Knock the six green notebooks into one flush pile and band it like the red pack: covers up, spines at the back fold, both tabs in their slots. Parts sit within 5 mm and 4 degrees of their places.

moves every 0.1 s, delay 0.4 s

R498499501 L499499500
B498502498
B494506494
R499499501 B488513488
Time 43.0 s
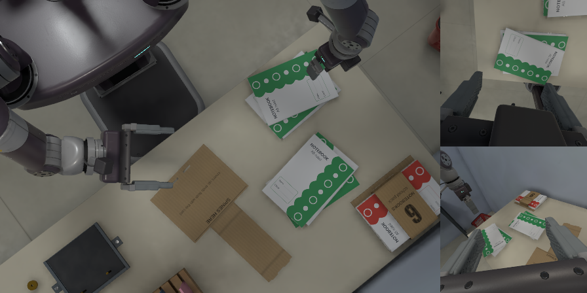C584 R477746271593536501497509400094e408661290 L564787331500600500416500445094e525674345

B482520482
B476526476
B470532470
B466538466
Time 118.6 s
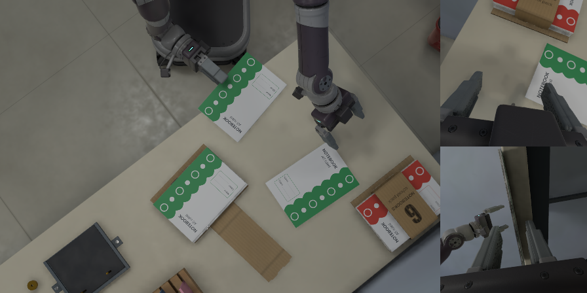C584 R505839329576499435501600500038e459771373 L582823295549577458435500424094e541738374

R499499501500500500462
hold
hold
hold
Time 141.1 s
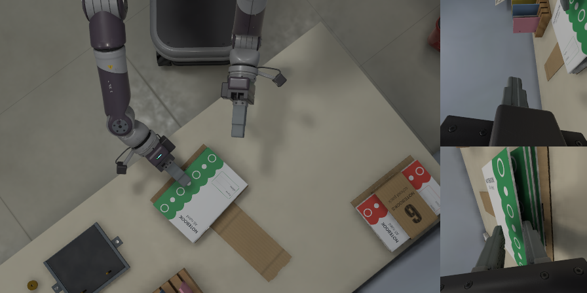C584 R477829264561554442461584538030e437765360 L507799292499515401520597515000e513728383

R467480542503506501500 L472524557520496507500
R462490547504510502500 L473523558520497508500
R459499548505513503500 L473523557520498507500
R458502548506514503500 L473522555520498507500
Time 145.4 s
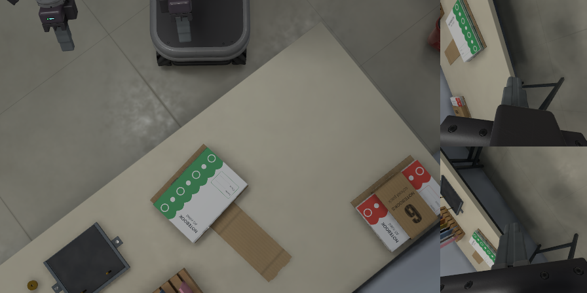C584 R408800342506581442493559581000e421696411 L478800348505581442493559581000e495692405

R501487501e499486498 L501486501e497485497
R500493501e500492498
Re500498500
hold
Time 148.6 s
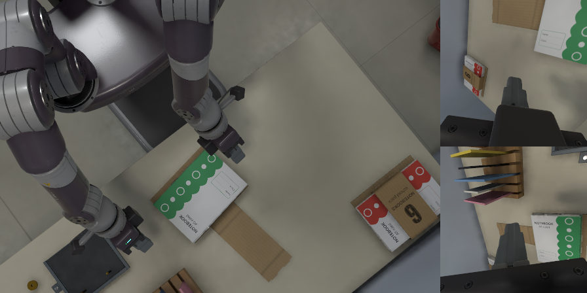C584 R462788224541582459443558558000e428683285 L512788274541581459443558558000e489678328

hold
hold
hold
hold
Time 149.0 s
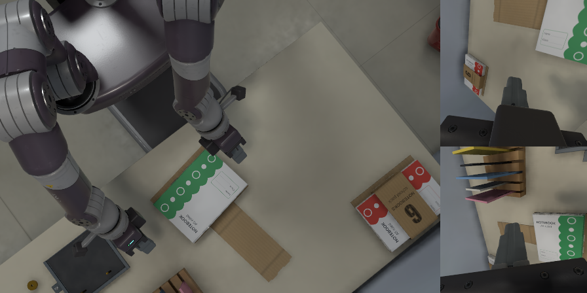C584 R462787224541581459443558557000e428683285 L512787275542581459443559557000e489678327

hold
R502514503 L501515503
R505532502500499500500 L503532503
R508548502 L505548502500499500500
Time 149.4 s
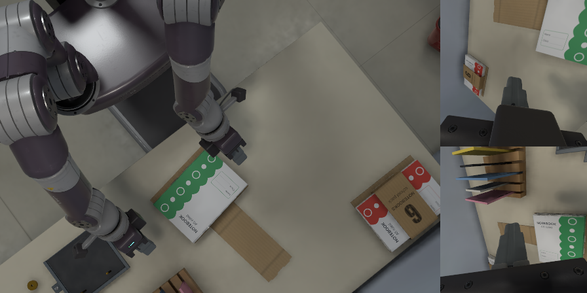C584 R462788224541581459443558558000e428683284 L512788274542581459443558557000e489678327

R509558502499499500500 L505557502
R510562503499499500500 L505563504499499501500
R509562504e516546467 L504562505499499501500
R507556505499499500500 L503557505
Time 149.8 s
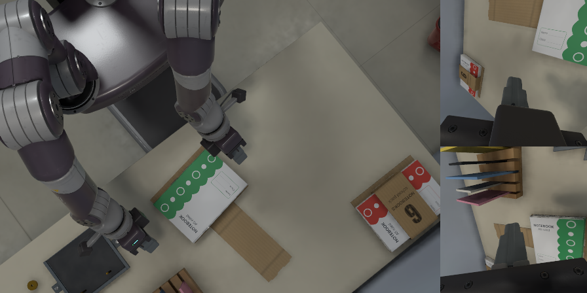C584 R464799224542582460442558557000e430693281 L513800274542581459442558557000e489687319

R505549503 L502549503500499500500
R503535503e509531485 L501535503
R500522503 L500522503
R499515503 L500515502
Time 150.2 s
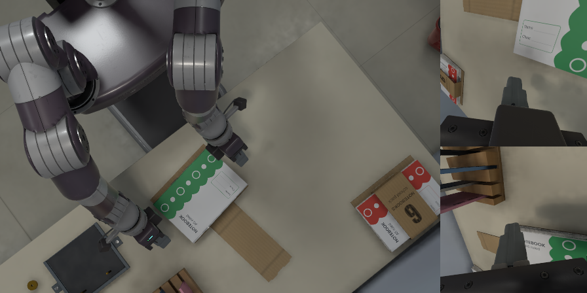C584 R468825225542581460441558556000e435713270 L515826275542581460441558556000e490710306

R500512502 L500512502
R500507501 L500507501
hold
hold
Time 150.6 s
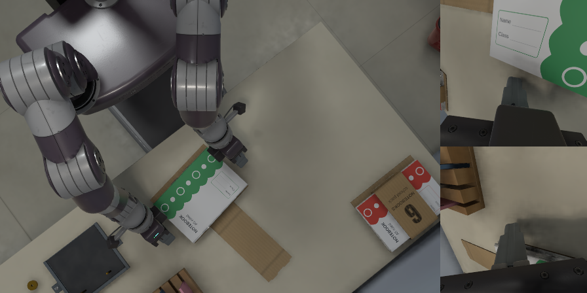C584 R468837225543581460441558556000e437723265 L515837275543581460441558556000e490722302

hold
hold
R501501500
R501503500
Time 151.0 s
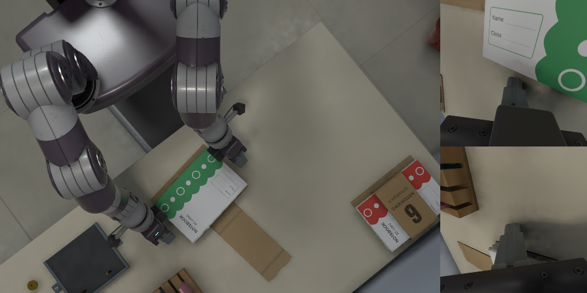C584 R468839225543581460441558556000e438725265 L515839276543581460441558555000e490724302

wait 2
R502500500 L501499500
R504497500 L502497499
R507497503 L499497496
R508498508 L494498494
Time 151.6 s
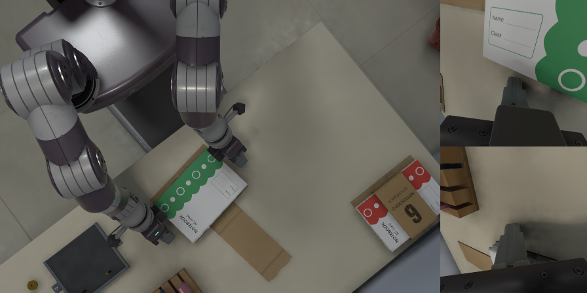C584 R468839225543581460441559555000e438725265 L515839276543581460441559555000e490724302

R507498510e507498502 L492499494
R506498509e507498500 L493499494
R504499506e505499500 L495499496
R503500504e502500501 L497500498
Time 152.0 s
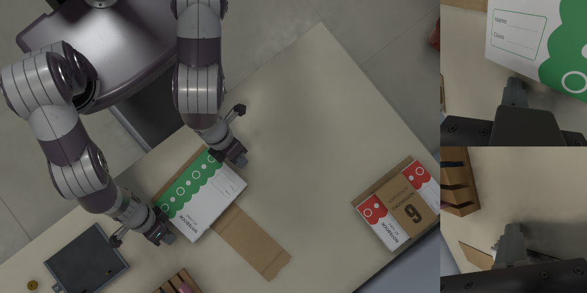C584 R470839226542581460441558556000e439725266 L515839274542581460441558556000e489723302

Re501500501
R500499502 L500499501
R498499500 L502499502
R496498498 L504498505
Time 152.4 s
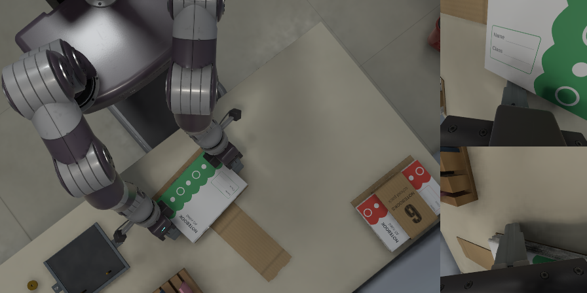C584 R473839228542581460441559556000e441724266 L512839272543581460441558556000e487723301

R494495495 L506496508
R494490494500500500528 L507490509
R498475498500501500500 L506475508500501500500
R504462504502504498540 L505460505499503498500
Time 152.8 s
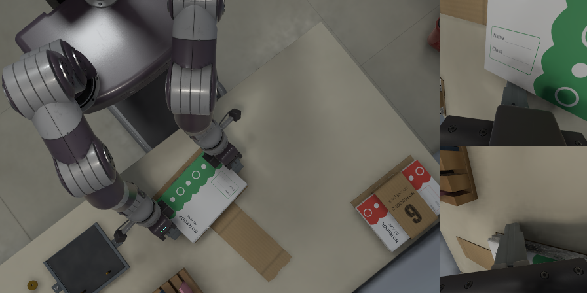C584 R472839228543581460441559556000e441724266 L513839272542581460441558556000e488723301

R513464511506511492540 L504452501499512494500
R522476516511520487537 L503452498499522489500
R526487518514525484500 L502457495499528486500
R527493517514525483500 L502463493499530485500
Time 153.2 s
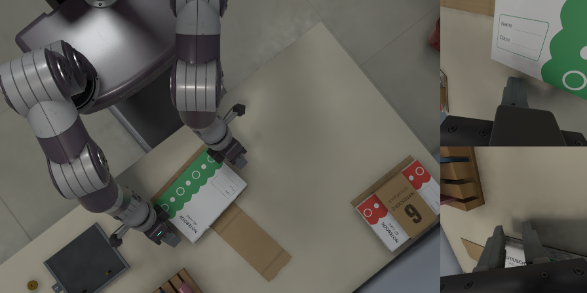C584 R471832226542581460442559557043e439716268 L515831275542581460441558556000e491714304

R527496515513525483500 L502468492499530485500
R528497513514525483500 L502471491499531485500
R529498509514525483500 L503475491499531485500
R532499504513525482500 L504478490498530485500
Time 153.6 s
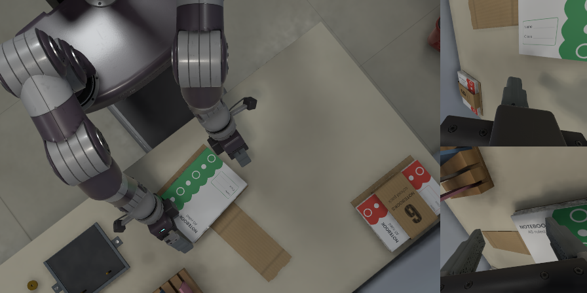C584 R480823232546579460473556578094e445710272 L516813274539574445472566569000e494700311

R536502498513525483500 L505481489498530486500
R539504491514525483500 L505483489499530486500
R543507484513524483500 L506484488498530486500
R546509478512522484500 L507486487498530486500
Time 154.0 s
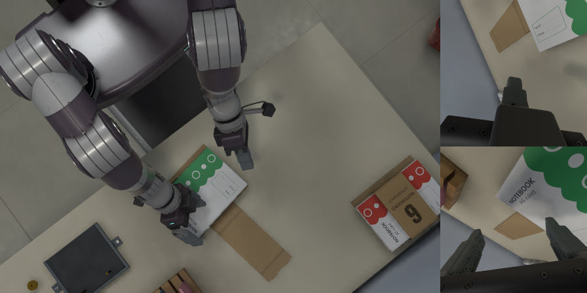C584 R492822236550575457518540590094e453712275 L517801270527566430519568571000e502694317

R546513471509517488500 L509488484498530486500
R543515466506511493500 L513489482499530486500
R534514469503506496500 L521492476499531486500
R523509477501503498500 L529496471498531486500
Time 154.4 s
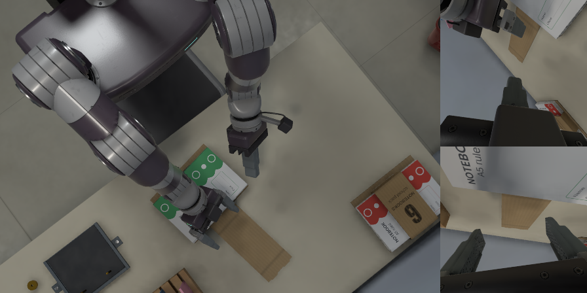C584 R509825231552571453556514582094e462720275 L520795264507561421560561552000e513692322

R511504488 L533498469498530486500
R503500496 L534498470499529486500
L528499477499524488500
L520500484499517491500
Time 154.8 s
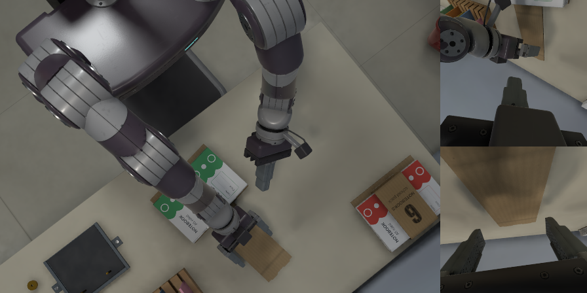C584 R526831219552570451569500573094e469732270 L528791255485560422588545518000e524694323

L509499491499509495500
R499499500
L499499501500500500500
hold
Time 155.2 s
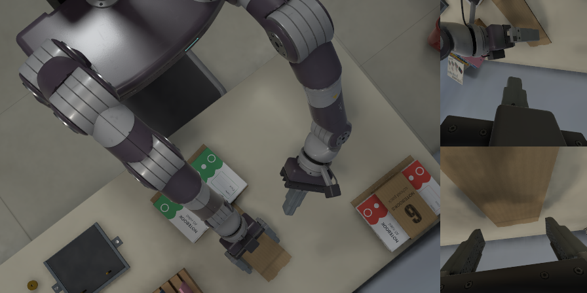C584 R528832217552570451569500573094e470733270 L541791243468564430594528482000e533702320

L499499501
hold
hold
L498499500
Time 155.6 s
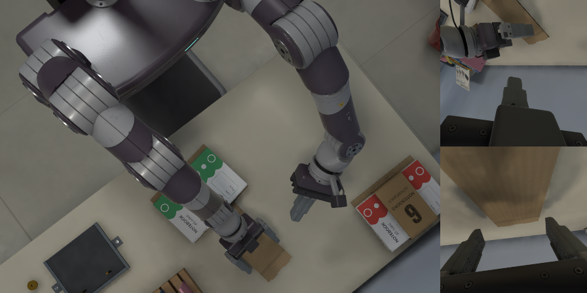C584 R528832216552570451569501573094e469733270 L543791242466564431594525477000e534703320

hold
R498499500 L498499501
hold
R499499501
hold
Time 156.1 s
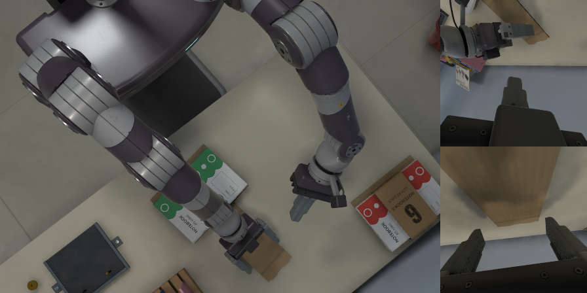C584 R528832216552570451569501573094e470733270 L543791242466564431594525477000e534703320

R501502502502500501500
R502509504505500504500
R502512504505500506500
R501510503504500505500
R500509501
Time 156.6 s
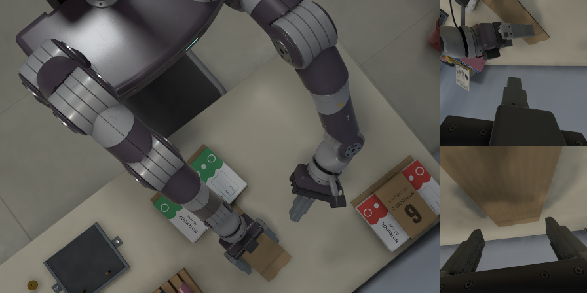C584 R528832216552570451569500573094e470733270 L543791242466564431594525477000e534703320

R499509501
R498508501
R500499500
hold
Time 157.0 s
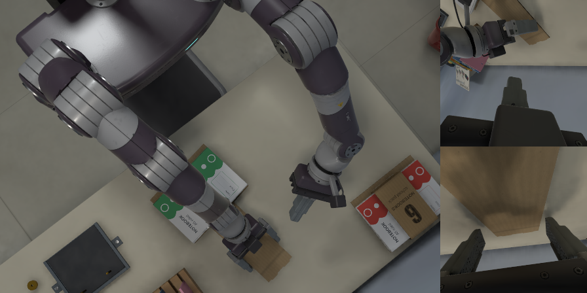C584 R529836217547576455569500573094e471736269 L543791242466564431594525477000e534703320

hold
hold
hold
R499500500
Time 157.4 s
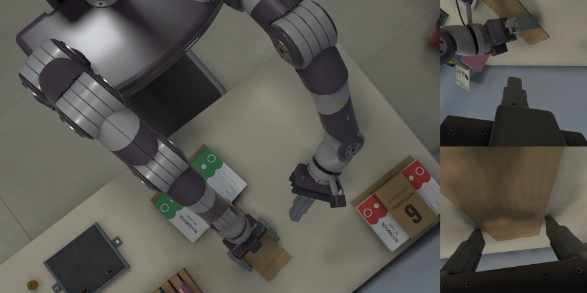C584 R529838217547576456569500573094e472736269 L543791242466564431594525477000e534703320

hold
R498501500
R498502500
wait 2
R498502500500500500500
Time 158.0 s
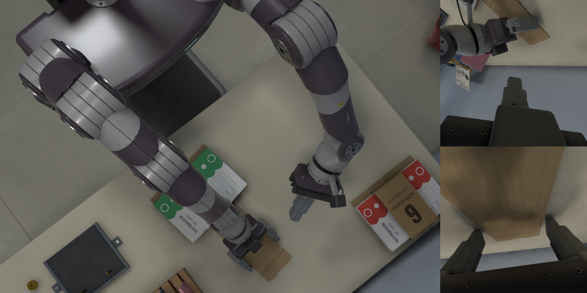C584 R529838217547576456569500573094e471737269 L542791242466564431594525477000e534703320

R498501500501500500500
hold
hold
hold
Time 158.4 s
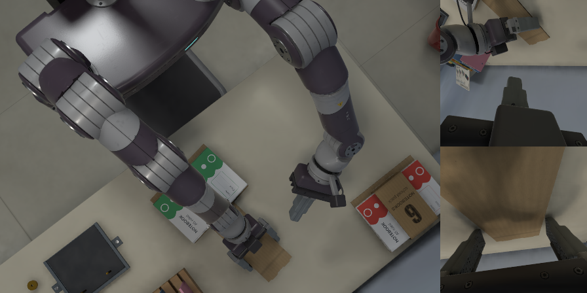C584 R529838217548576456569499573094e471737269 L542791242466564431594525477000e534703319

R499501500500500500497
hold
R499501500500500500497
hold
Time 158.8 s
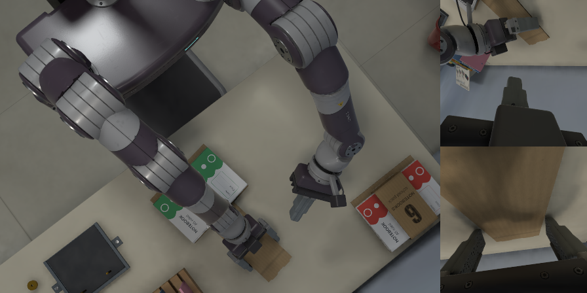C584 R529838217548576456568499573093e471737269 L543791242466564431594525477000e534703320

R499501501501500500497
hold
hold
R499501501500500500497
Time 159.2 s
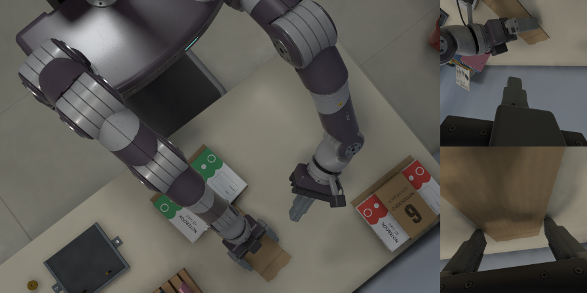C584 R529838217548576456568499573089e471737269 L543791242466564431594525477000e534703319

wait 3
R499499501500500499500
R499496501499500498500
R499491501498500497500
R499486502496500495500
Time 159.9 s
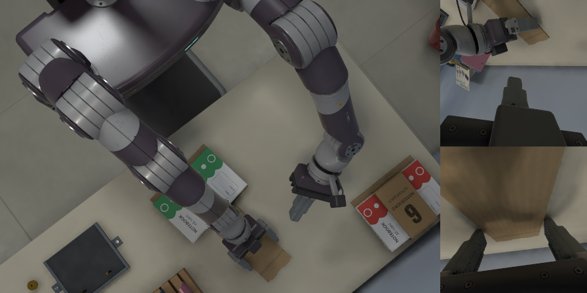C584 R529838217548576456568499573089e471737269 L543791242466564431594525477000e534703319

R498481503493500492500
R496477504491500489500
R494473506489500487500
R492471508488500486500
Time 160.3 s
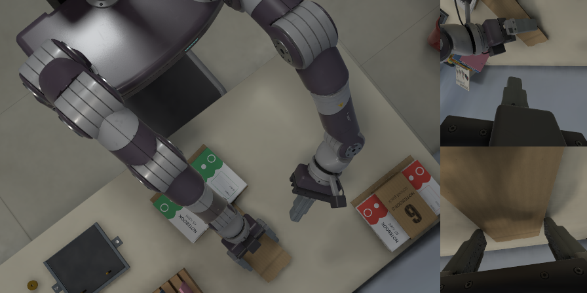C584 R529835217550572453569499573089e470735270 L543791242466564431594525477000e534703320

R490471510488500486500
R488472512488500486500 L499499498
R487475513488500486500 L498498483503498499500
R487478513488501487500 L496498466505497497500
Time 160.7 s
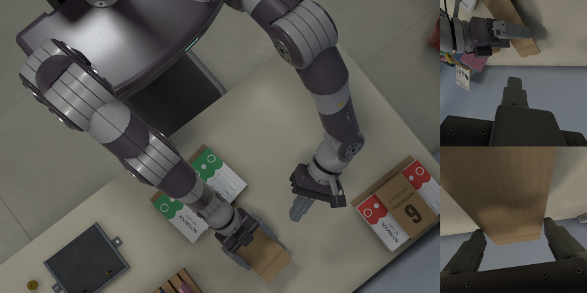C584 R526825219562554443568499573089e467731273 L543791242466564431594525477000e534703320

R488482512490501489500 L489501456506497496500
R489486510492500491500 L484507455506497497500
R491491508494500493500 L481517462506498497500
R494494505496500495500 L480527472506499497500
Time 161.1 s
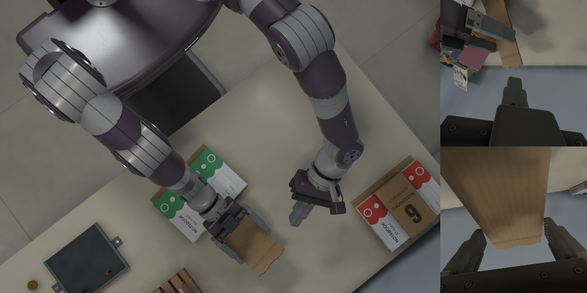C584 R521814224570531435568499573089e463731276 L542790235469567433595525480000e531705316

L482532485505499497500
R499498502 L486531495503499498500
L491519501
L497506502500500499500
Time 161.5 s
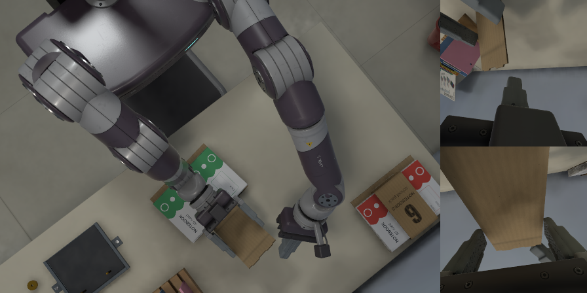C584 R517810228572517433568499573089e462734278 L535797218473574439596522485000e525717306

hold
hold
R499499501500500500505
R497498503501500500490
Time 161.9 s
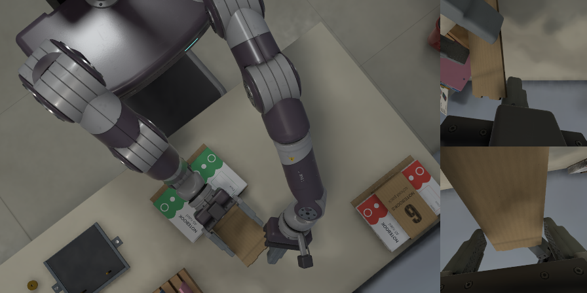C584 R517810228572517433568499573089e462734278 L531805217475577441597521486000e523723304

R488496511502500500460
R477494519505498501460
R470499521514495505460e485472492 Le499502500
R467507520524491508460e478464483 Le500503500
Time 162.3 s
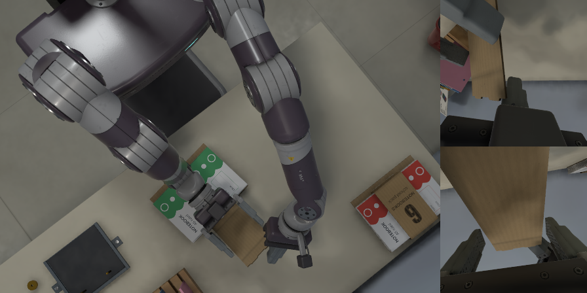C584 R517810228572517433568499573092e462733278 L531806217475577441597521486000e523723304

R467511517529489510478
R467512515530489511500
R468511513531489511500
R468510512531488511500
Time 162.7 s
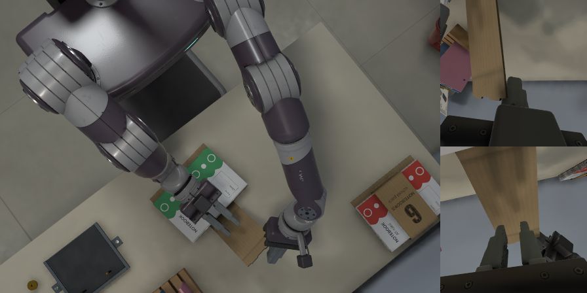C584 R507810235574530440565492575012e458726278 L531806217475577441597521486000e523723304

R468509511530488511500
R467509510530489512500
R468509509530489512500
R470512509530489512500
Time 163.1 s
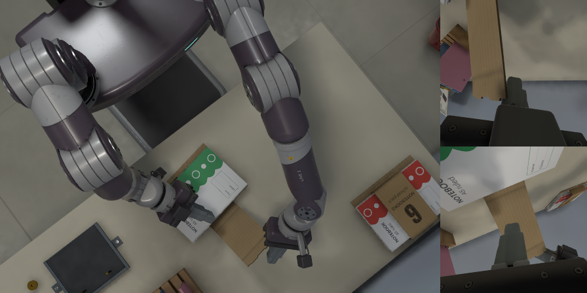C584 R493815241574563477555464575000e444711266 L531806217475577441597521486000e523723304

R476519508528489511500
R483525507525490510500
R490525506519493508500
R496521505512495506500
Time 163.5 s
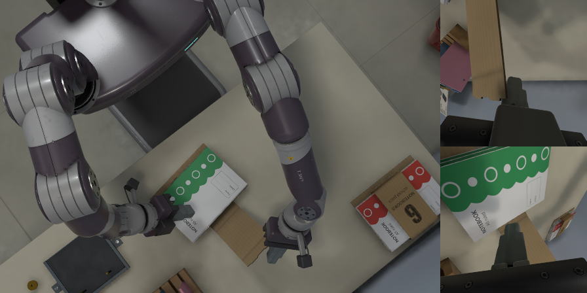C584 R480820245564575518551441563000e438709252 L531806217475577441597521486000e523723304

R499517504506497503500 L499499502
R500514503 L498498503
R500508501 L493493508499501501500
L486487514497502502500
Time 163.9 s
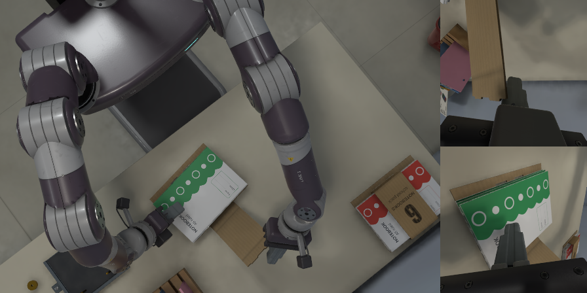C584 R475830247552572546552431550000e439723242 L531806216475577441597521486000e523723304

L477482522494505503500
L470481529492508504500
L466484533491509504500
L464490534492510505519
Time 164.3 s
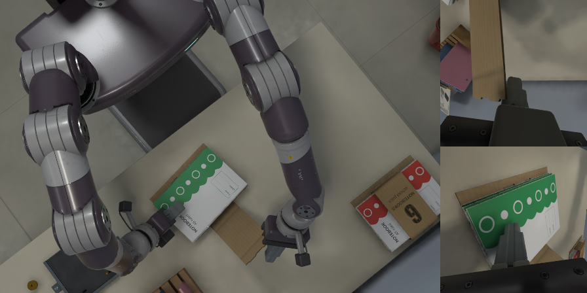C584 R475834247551571548552430549000e439727241 L528803219473576440596522484000e522718305

L463495535493510505500
R500500501 L463500535494510504540
L465507535496510503540
L468515534497509502540
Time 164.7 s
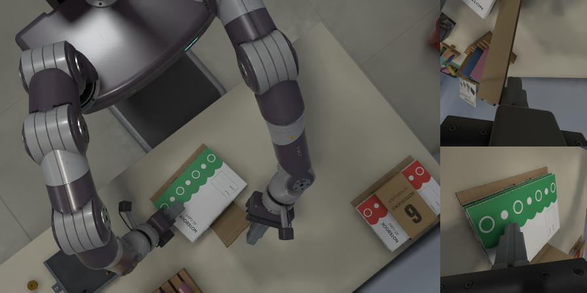C584 R475834247551571548552430549000e439727241 L515798232462567436592524470006e519707311

L476528528499508502535
L485538520500507501500
L494545511500505501500
L500546505500503500500
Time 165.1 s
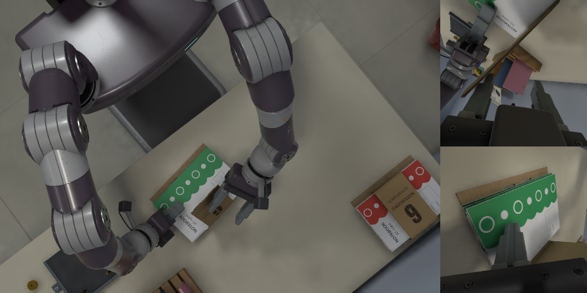C584 R475834247551571548552430549000e439727241 L500801246451561438587525457086e516706313

L501539500500501500500
L499532496501499501500
L497524495502498501500
L497516496502498501500
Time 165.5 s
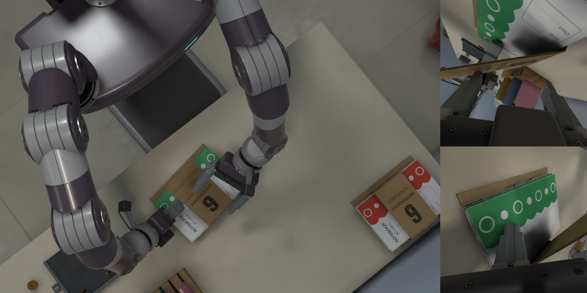C584 R475834247551571548552430549000e439727241 L496819251446560442583526450094e518720309

L498509498
hold
hold
hold
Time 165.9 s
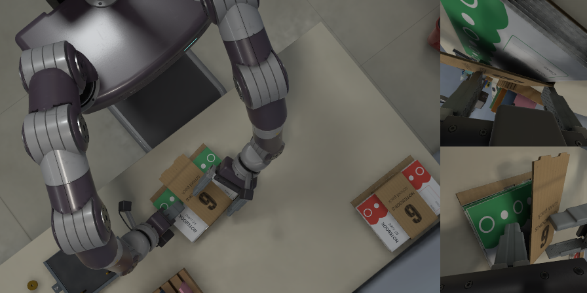C584 R475834247551572548552430549000e439727241 L495829249445560442583529452094e519729307

R500488505 L499500502499501499500
R498476512 L498500502497503498500
R496470525 L497500503496504497500
R493472537 L497500504497503497500
R491480545 L498500503498502498500
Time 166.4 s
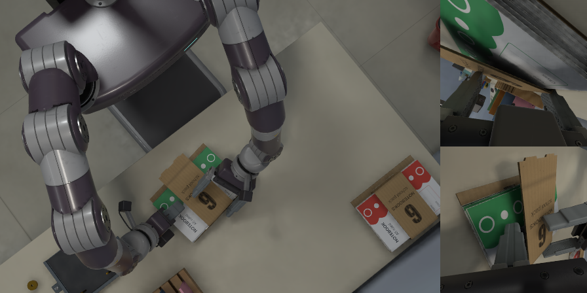C584 R475833247551572548552430549000e439725242 L495831249446561442583529452094e518732306

R491491549
R491502547
R493511539501500500500
R496519523
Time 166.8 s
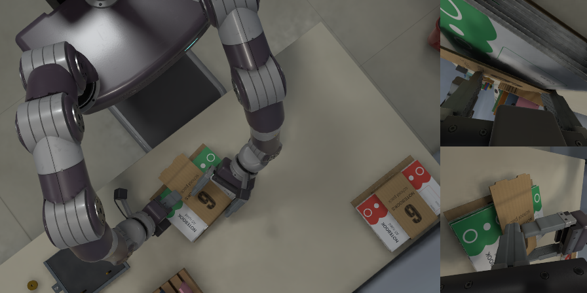C584 R473822258551572547552431550000e439713247 L494831249445560442582523447094e518732306

R498524509
R499524502
R500521501
R500516501
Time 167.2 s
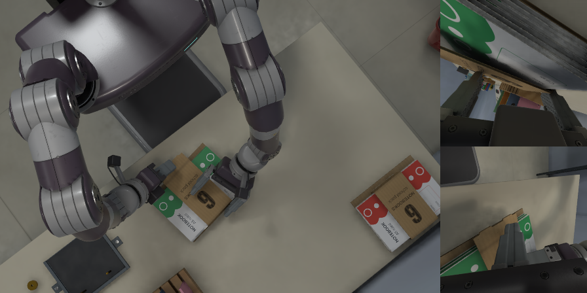C584 R470825276551572548552430549000e439716249 L494831249445560442582523447094e518732306

R499511501
R499507502
R498505503
R496503505 L499499501
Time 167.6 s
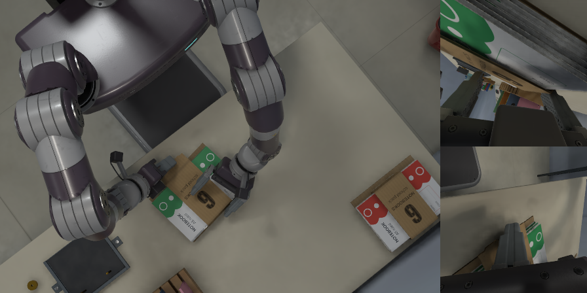C584 R470835276551571548552430549000e440725247 L494831249445560442582523447094e518732306

R495502506
R492501509
R490500511
R493499508
